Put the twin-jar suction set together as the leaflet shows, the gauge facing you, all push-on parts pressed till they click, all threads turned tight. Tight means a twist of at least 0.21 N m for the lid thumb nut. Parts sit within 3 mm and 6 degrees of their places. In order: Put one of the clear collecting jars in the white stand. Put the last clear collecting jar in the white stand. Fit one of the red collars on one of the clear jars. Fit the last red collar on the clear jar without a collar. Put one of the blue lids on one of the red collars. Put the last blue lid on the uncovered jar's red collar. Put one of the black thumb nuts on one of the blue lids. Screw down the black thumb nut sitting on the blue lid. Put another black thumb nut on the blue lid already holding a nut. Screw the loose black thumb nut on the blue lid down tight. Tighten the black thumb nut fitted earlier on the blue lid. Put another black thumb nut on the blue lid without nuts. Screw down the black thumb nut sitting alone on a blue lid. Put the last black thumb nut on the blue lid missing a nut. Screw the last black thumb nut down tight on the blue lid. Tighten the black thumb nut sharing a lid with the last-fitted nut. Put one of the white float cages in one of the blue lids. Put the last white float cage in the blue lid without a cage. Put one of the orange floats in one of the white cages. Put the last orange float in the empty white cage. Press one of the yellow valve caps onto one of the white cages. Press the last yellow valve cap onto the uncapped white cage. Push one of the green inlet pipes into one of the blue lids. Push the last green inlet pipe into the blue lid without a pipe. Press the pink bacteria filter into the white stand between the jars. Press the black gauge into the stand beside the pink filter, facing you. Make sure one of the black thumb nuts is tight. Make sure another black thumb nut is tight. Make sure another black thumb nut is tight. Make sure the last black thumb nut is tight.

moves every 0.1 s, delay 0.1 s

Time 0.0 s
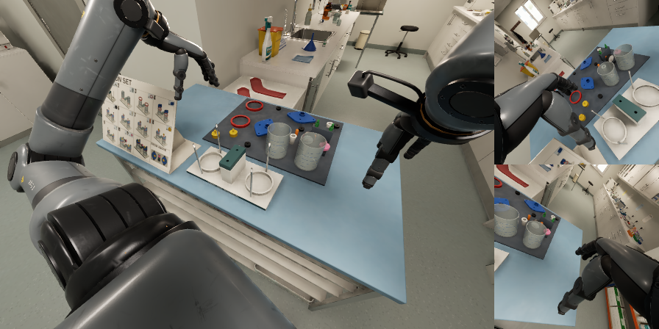C548 R560561305500600500567500574096t517487622i529606624m506607625r482607621e610529229 L465557370499600499433499426096t517513622i529394623m506393625r482393621e401569308 E543548

hold
R500497500 L500497500
R500491500e500491500 L500491500e500491500
R500483500e500483500 L500483500e500483500
R500477499e500478500 L500476499e500478501
R500474499e499477500 L500474499e501476502
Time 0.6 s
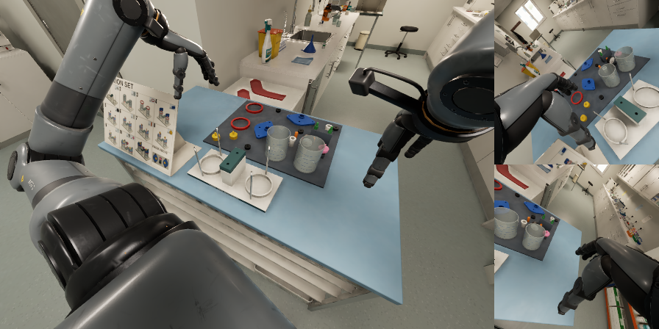C548 R560560305500600500567500574096t517487622i529606624m506607625r482607621e610529229 L465556370499600499433499426096t517513622i529394623m506393625r482393621e401569308 E543548

R500476500e500478500 L500476500e500478501
R500480500e500480500 L500480500e500480500
R500482500e500481500 L500482500e500481499
R500482500e500481500 L500482500e500481499
R500487500e501483500 L500487500e499484497
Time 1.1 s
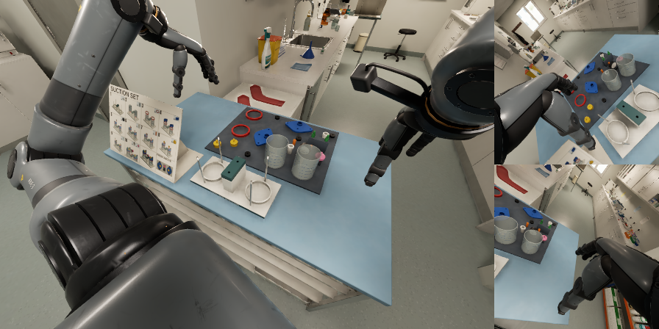C548 R560559305500600500567500574096t517487622i529606624m506607625r482607621e610529229 L465555370499600499433499426096t517513622i529394623m506393625r482393621e401569309 E543548

hold
hold
R500500500 L500500500
hold
hold
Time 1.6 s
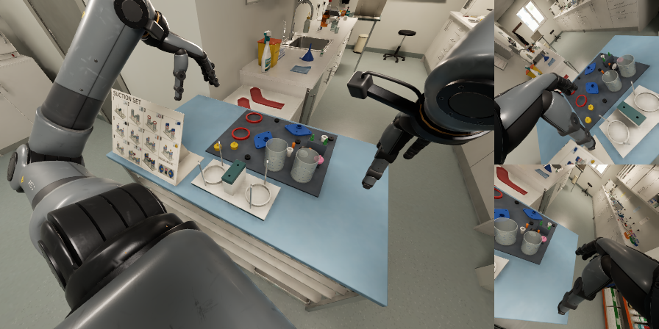C548 R560561305500600500567500574096t517487622i529606623m506607625r482607621e610529229 L465557370499600499433499426096t517513622i529394623m506393625r482393621e401569308 E543548

hold
Rr500498500
Rr502475501
Rr505446485
Rr505441460
Rr502460446
